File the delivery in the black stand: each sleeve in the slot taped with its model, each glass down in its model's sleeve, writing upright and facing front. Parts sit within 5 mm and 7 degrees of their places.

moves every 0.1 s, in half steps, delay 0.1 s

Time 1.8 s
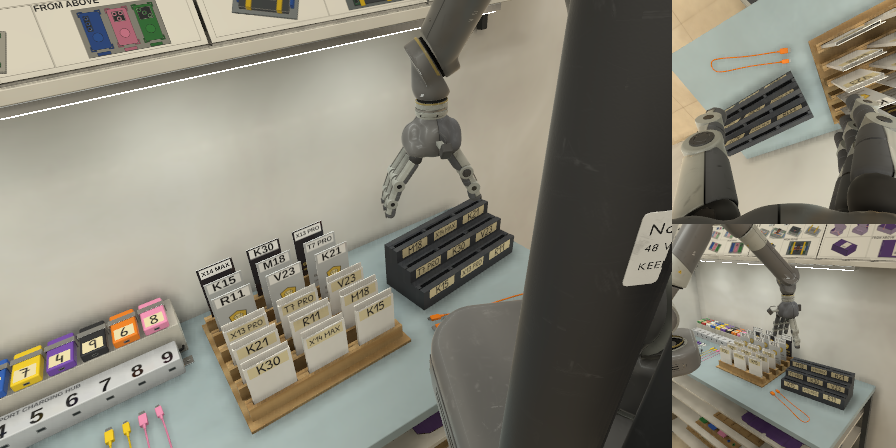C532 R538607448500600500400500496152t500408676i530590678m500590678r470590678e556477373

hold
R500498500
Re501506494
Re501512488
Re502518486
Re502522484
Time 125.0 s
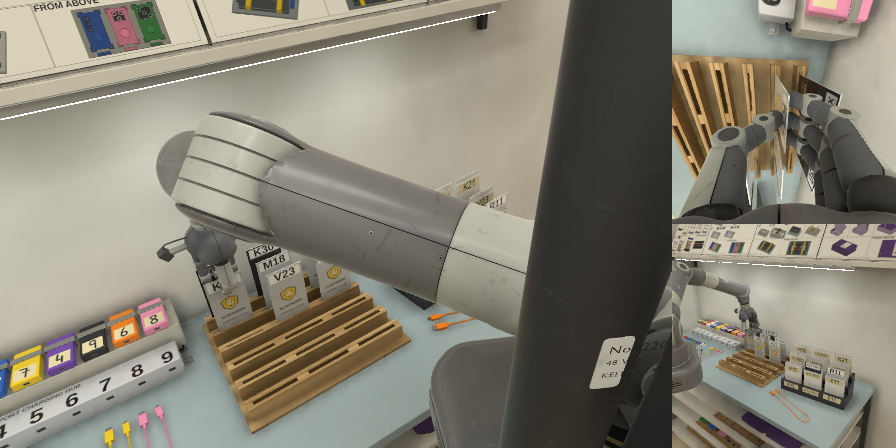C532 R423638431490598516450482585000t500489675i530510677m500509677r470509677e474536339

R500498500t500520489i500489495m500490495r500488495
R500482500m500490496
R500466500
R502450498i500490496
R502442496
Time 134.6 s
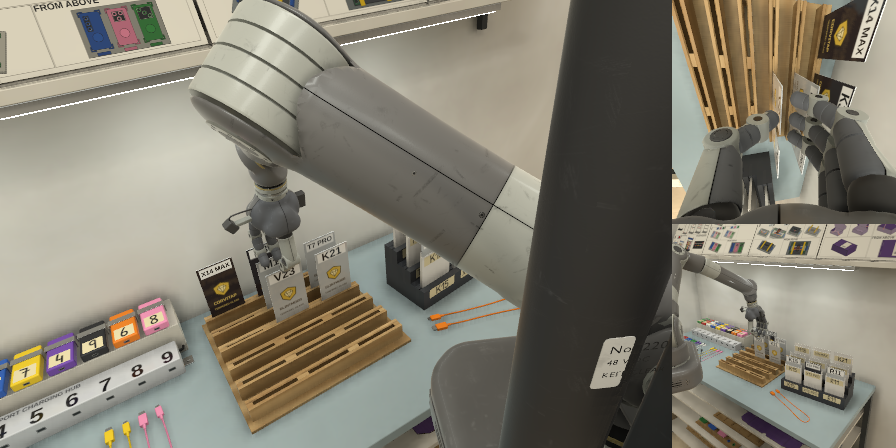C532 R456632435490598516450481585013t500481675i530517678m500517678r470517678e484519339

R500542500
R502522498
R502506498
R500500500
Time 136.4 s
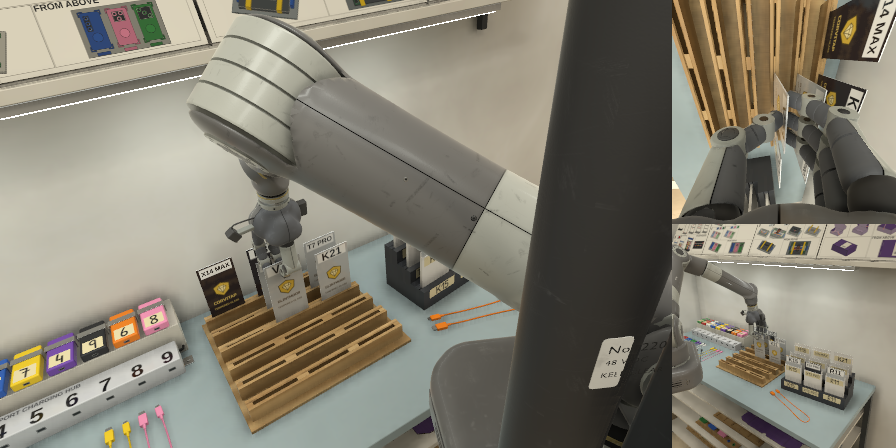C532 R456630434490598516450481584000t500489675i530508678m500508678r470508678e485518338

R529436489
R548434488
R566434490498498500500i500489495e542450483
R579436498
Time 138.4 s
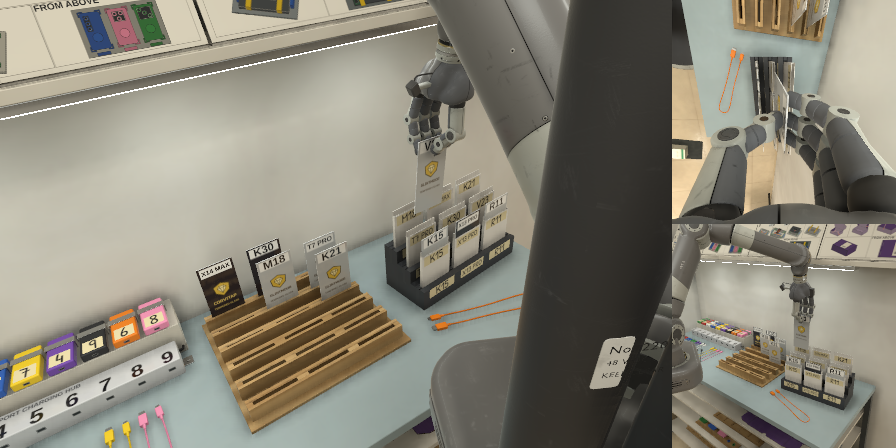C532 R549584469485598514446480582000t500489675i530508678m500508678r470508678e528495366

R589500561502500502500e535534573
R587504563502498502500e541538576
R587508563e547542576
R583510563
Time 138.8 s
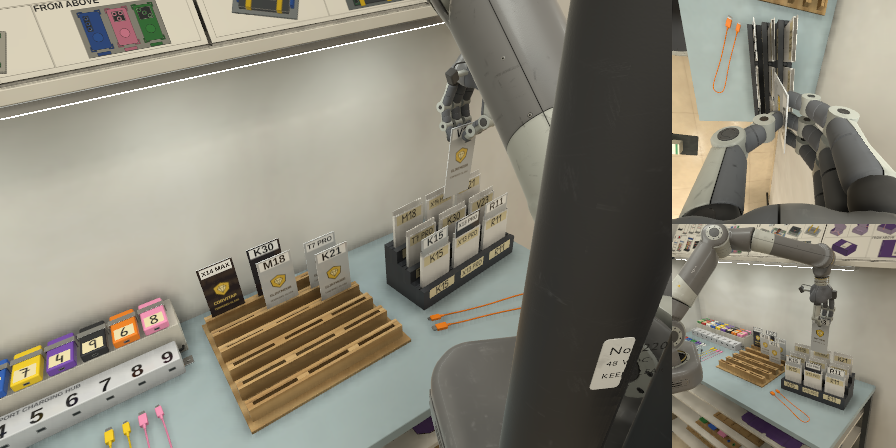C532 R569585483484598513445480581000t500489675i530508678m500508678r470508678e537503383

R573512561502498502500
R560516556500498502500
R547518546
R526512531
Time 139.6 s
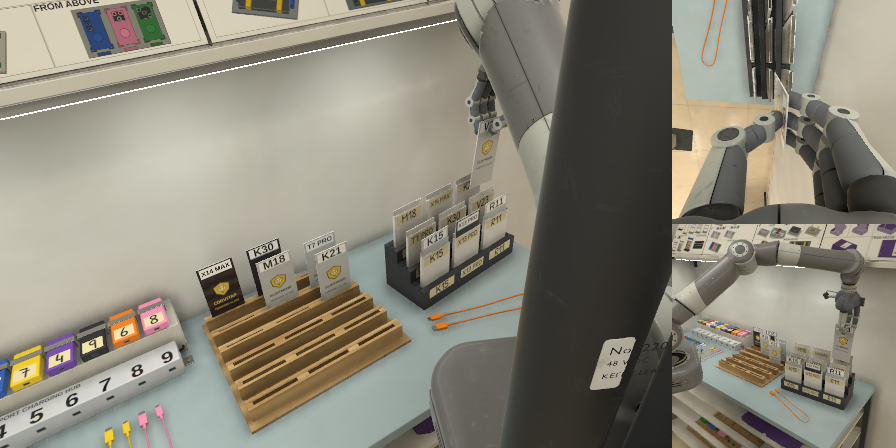C532 R581589495483598513445480581000t500489675i530508678m500508678r470508678e550516398

R505510493
R508520487
R505526491498500500500
R500526498
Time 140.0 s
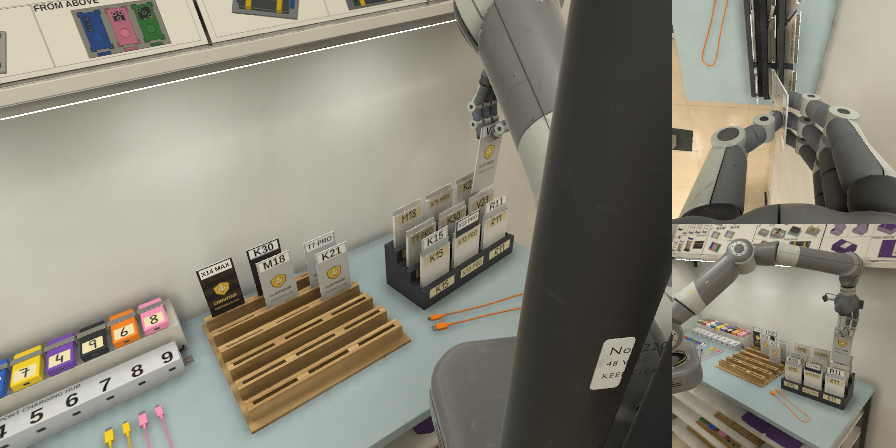C532 R583593493483598512445480581000t500489675i530508678m500508678r470508678e550515397

R498522504
R497514506e493512507
R500512504
R502516504
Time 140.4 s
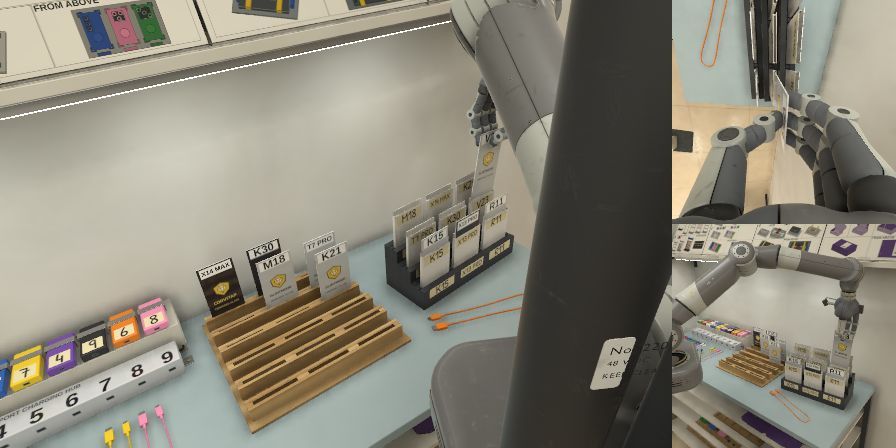C532 R582597494483598512445480581000t500489675i530508678m500508678r470508678e549518399

R496532498504500497500
R487552492507500493500
R483574492505500493500
R488590497505500495500e469522510
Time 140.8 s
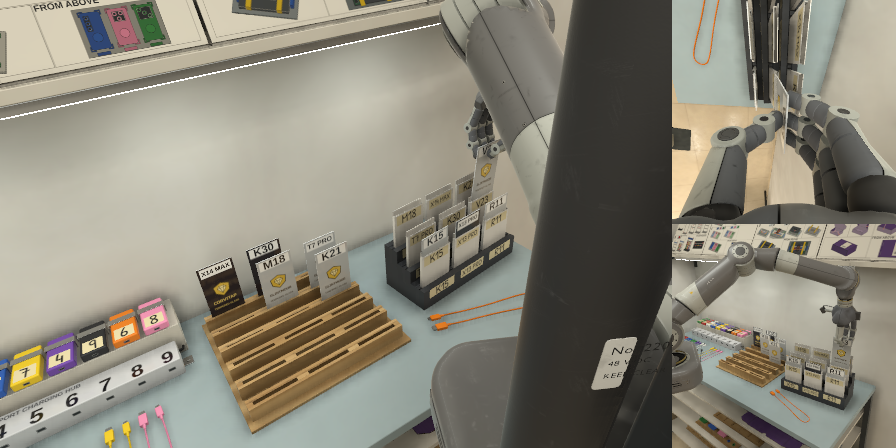C532 R580611493487598515444480580000t500489675i530508678m500508678r470508678e544518398

R496592502502500496500
R496582503
R498560502
R500536500
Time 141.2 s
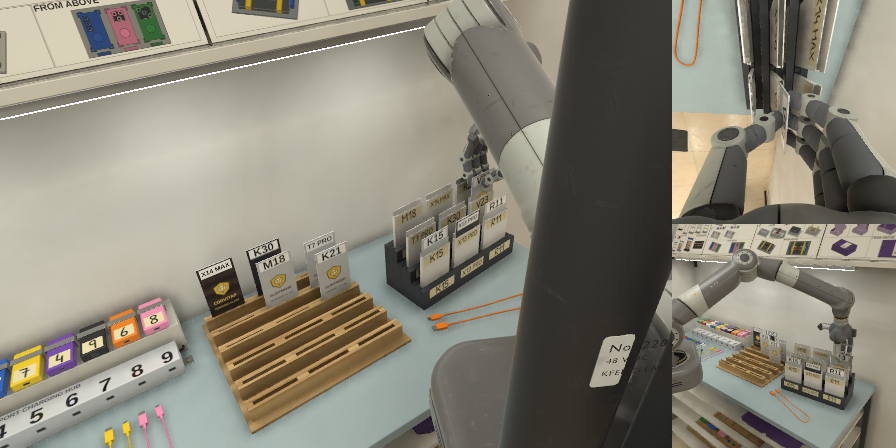C532 R579627494488598515443480580000t500489675i530508678m500508678r470508678e541525402

R500514500
hold
hold
Ri500490496m500486494r500490496
Rt500516492i500492497m500489495r500492497
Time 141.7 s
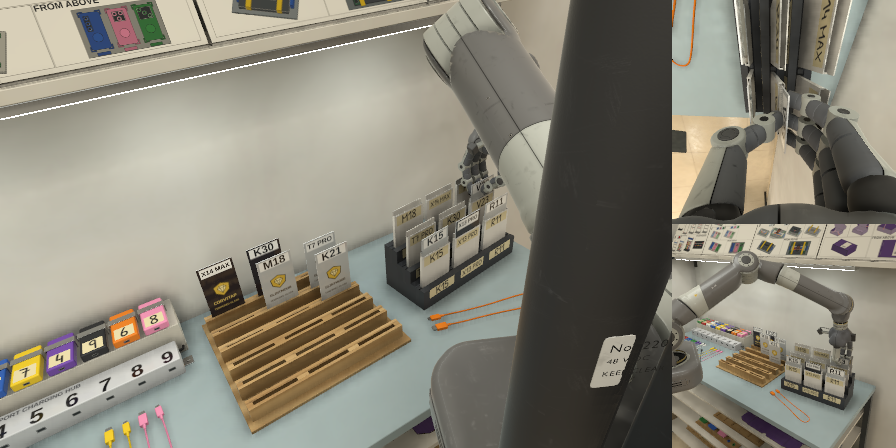C532 R579628494488598516443480580000t500487676i530509678m500509679r470509678e541526403

Rt500506498i500497499m500496499r500497499
Rt500499500i500501500m500501500r500501500
Rt500498500i500502500m500502500r500502500
Rt500497499i500503499m500503499r500503499
Rt500496499i500504499m500504499r500504499
Rt500494500i500506500m500507500r500506500
Rt500496501
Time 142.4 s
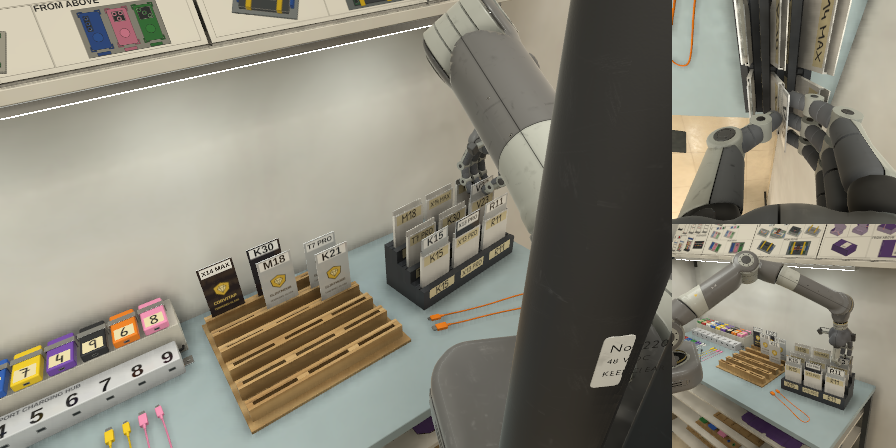C532 R579628494488598516443480580007t500483675i530513677m500513678r470513678e541525403

Ri500504501
Rr500502500
R500498500i500501500
R500484500
R500466500
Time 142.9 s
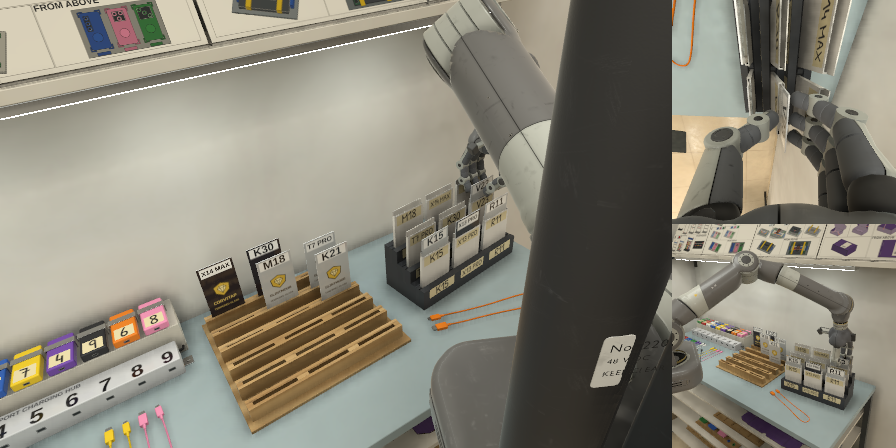C532 R579627494488598516443480580013t500481676i530517678m500517678r470517678e541525402

R500450500
R498442498e496480485
R479448487
R454458478
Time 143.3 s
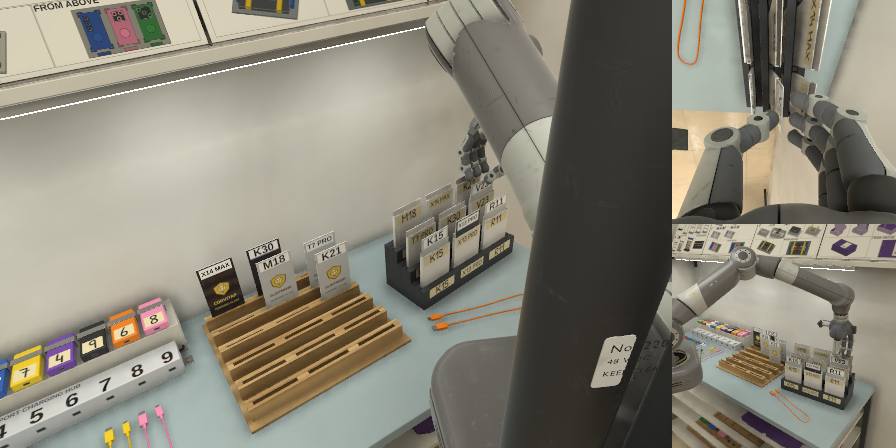C532 R577615493488598516443480580013t500481676i530517678m500517678r470517678e540519398

R432470463500502500500
R415482455
R407492452500502500500e438468444
R405500452e438476446
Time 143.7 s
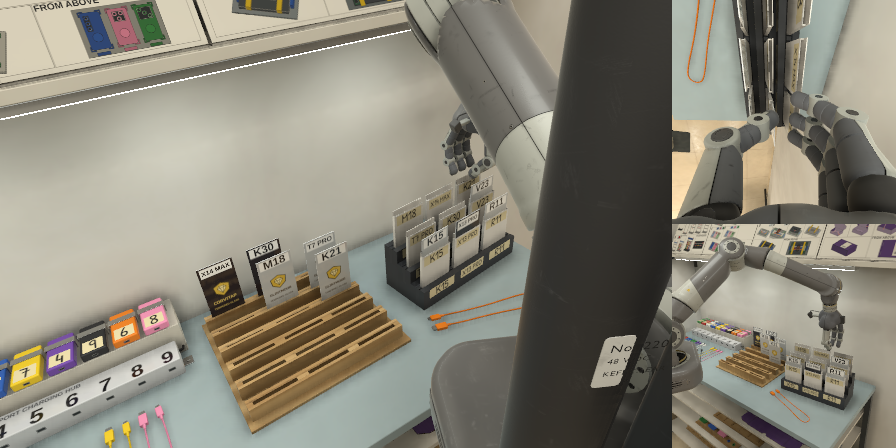C532 R562611485488598517444479580013t500481676i530517678m500517678r470517678e529511387

R403506452498502500500e444480445
R403508452e448484447
R403512454498502500500
R403516456
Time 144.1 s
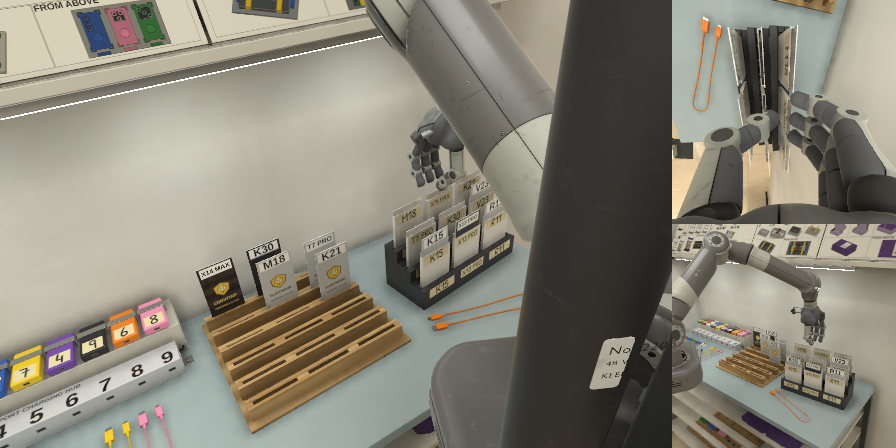C532 R538612473488598517446479582013t500481676i530517678m500517678r470517678e517507375

R402518458498502500500
R402518458498504500500e451504452
R402520458e449510454
R402524460
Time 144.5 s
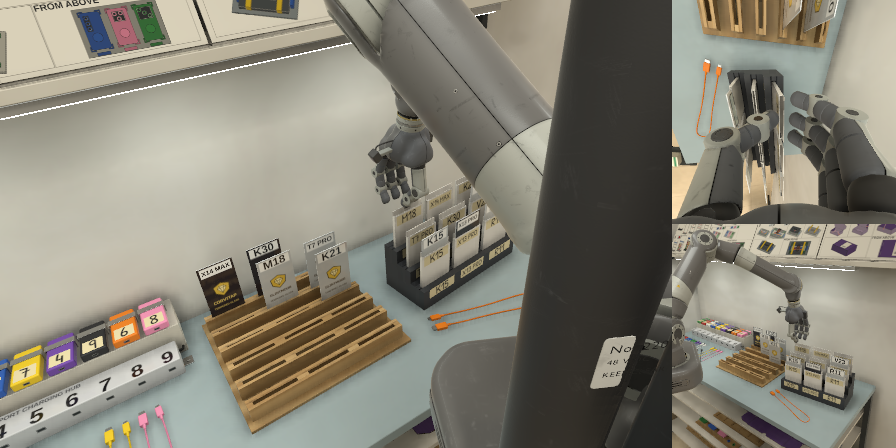C532 R516617464489598517448480583013t500481676i530517678m500517678r470517678e506507364

R404526460498502500500
R406528462
R404530462500502500500e453522460
R406528464500502500500
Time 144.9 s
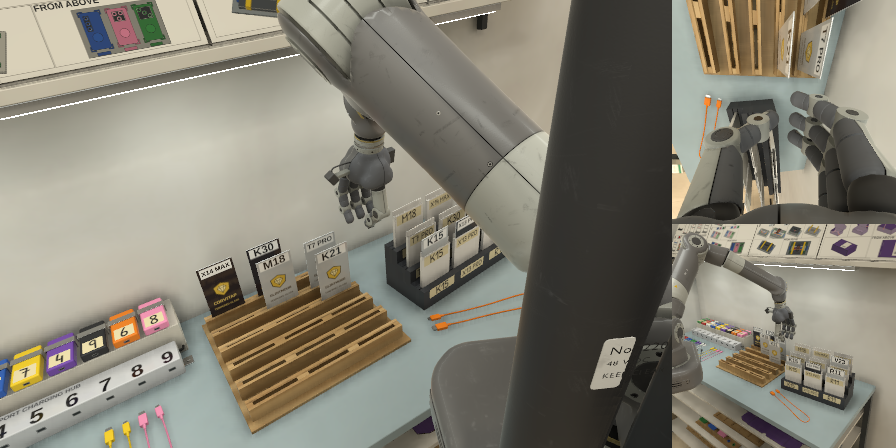C532 R495623455490598516449481584013t500481676i530517678m500517678r470517678e497511355

R423524468
R446518477500502500500
R473510489
hold
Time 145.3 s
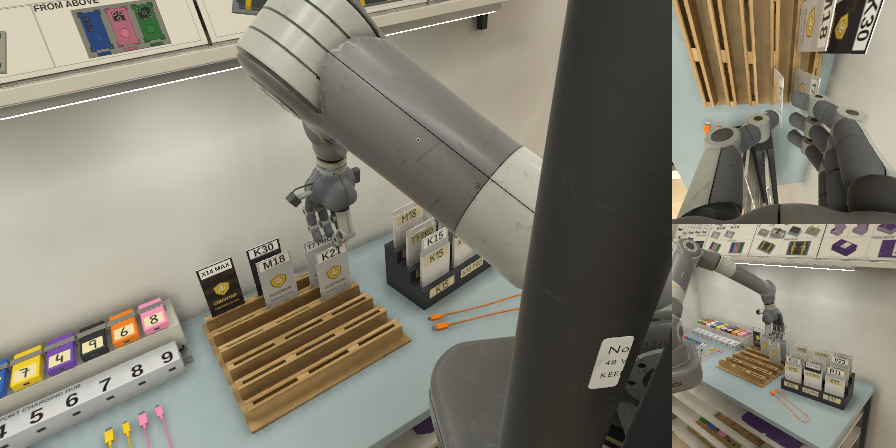C532 R482627450491598516450481584013t500481676i530517678m500517678r470517678e491514350

hold
hold
R500500500
R500504500
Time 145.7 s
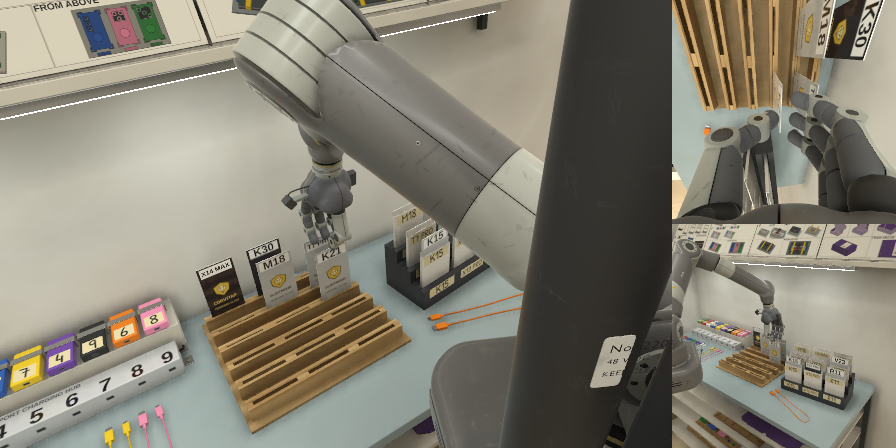C532 R482627450490598516450481584013t500481676i530517678m500517678r470517678e491514351

R500526500
R500548502e486526514
R500552502e484530514
R500542500
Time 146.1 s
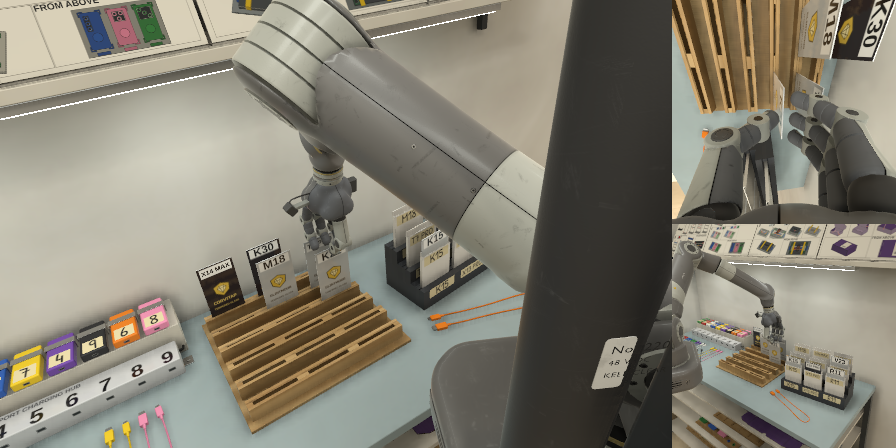C532 R481636450490598516450481585013t500481676i530517678m500517678r470517678e489519353

R502522498
R500506498500500500500
hold
R500500500
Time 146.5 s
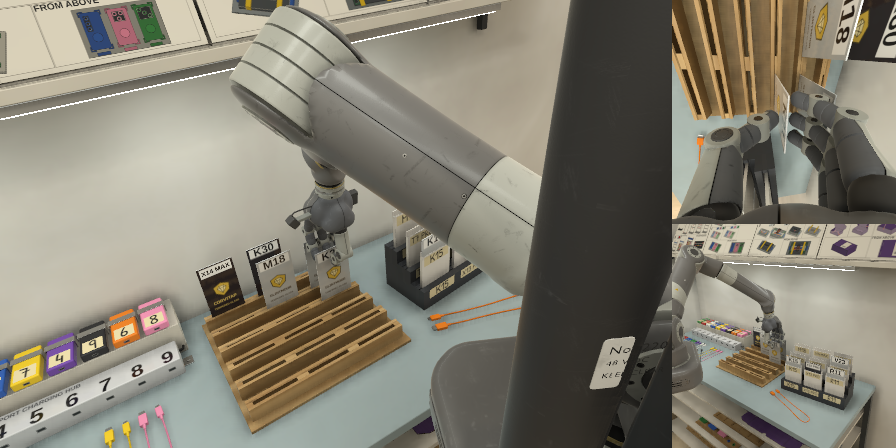C532 R481638450491598516450481584013t500481676i530517678m500517678r470517678e488520354

Rt500505500i500496500m500496500r500496500
Ri500495500m500495500
Rt500506500i500495500m500495500r500495500
Rt500506500i500495500m500495500r500495500
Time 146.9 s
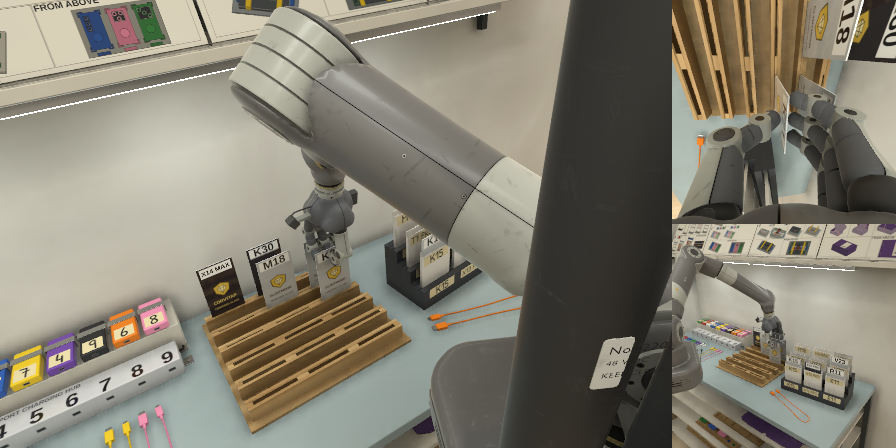C532 R482638450491598516450481584004t500485676i530513678m500513678r470513678e488520354

Rt500506500i500495500m500495500r500495500
Ri500495500m500495500r500495500
Rt500505498i500498499m500498499r500498499
Rt500513493i500494497m500494497r500495497
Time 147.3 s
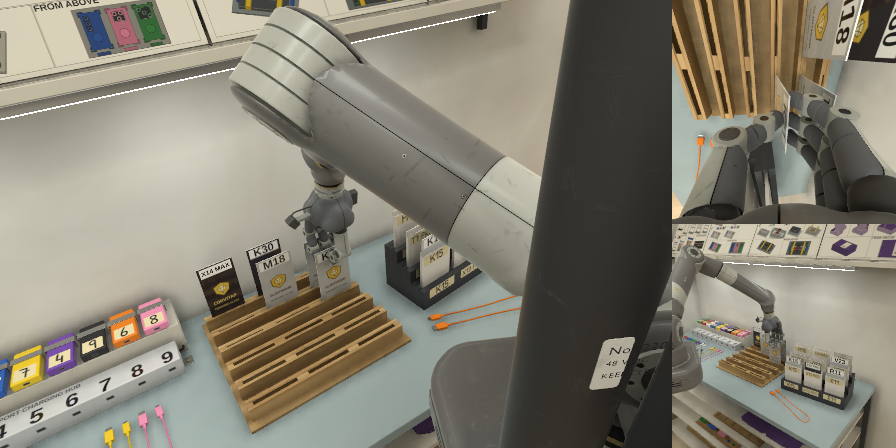C532 R482638450490598516450481584000t500488677i530510679m500510679r470510679e488520354

Rt500521488i500490495m500490495r500491495
Rt500522488i500489495m500489495r500489495
R500496500i500488495m500488495r500488495
R500482500
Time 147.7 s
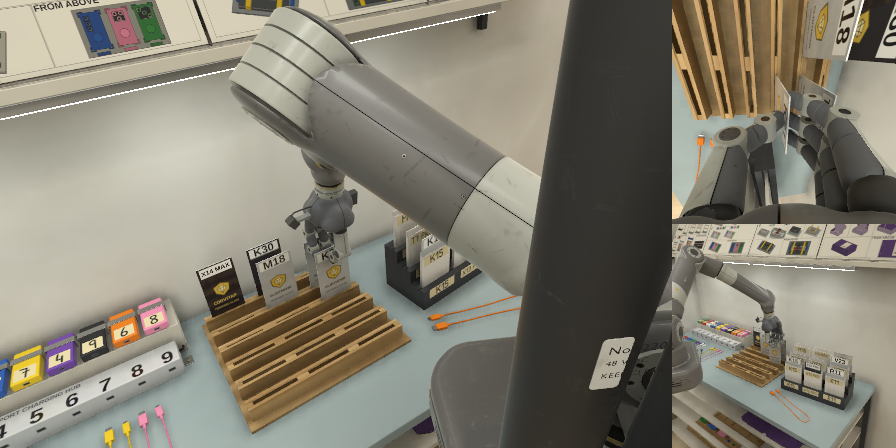C532 R482638450491598516450481584000t500490675i530509678m500509678r470510677e488520354

R500466500
R500452500
R504440498
R517430496500498500500e521462478
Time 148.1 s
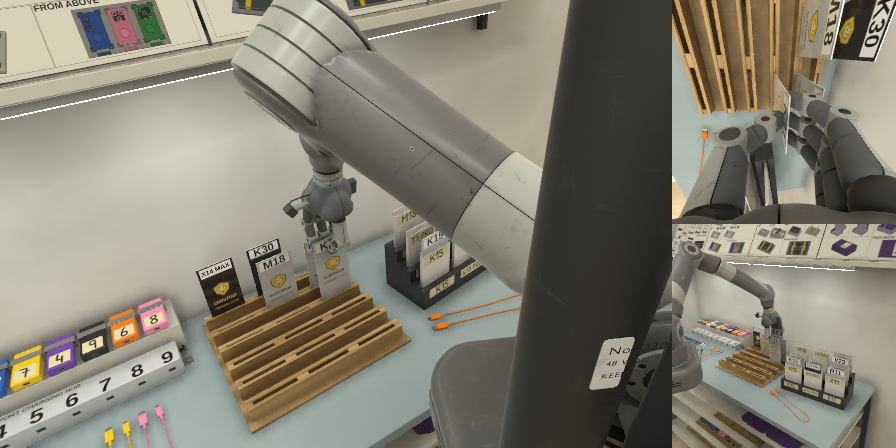C532 R482626450490598516450481584000t500490675i530509678m500509678r470510677e491515351

R535422492502498502500e531454476
R552416490e543444475
R562414489502498502500e551442476
R567416494502498502500e555446480
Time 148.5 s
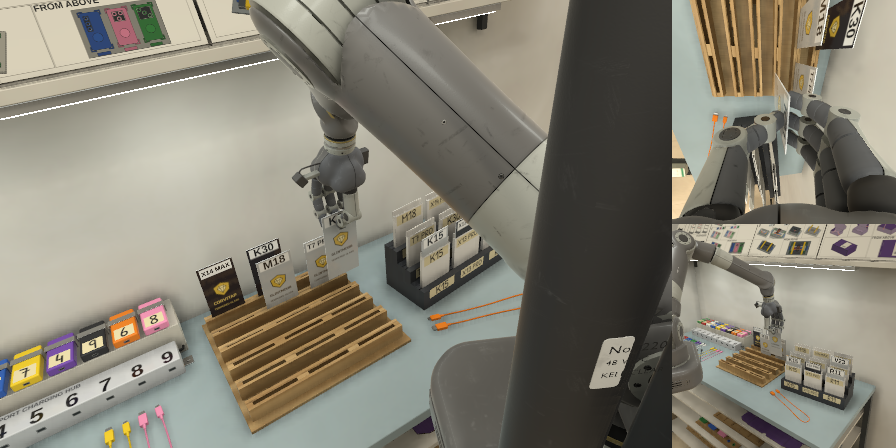C532 R492610448488598518449478583000t500490675i530509678m500509678r470510677e500502345

R573422497500498502500e558452487
R578424505500498502500e557458493
R581428512
R584436518500500502500
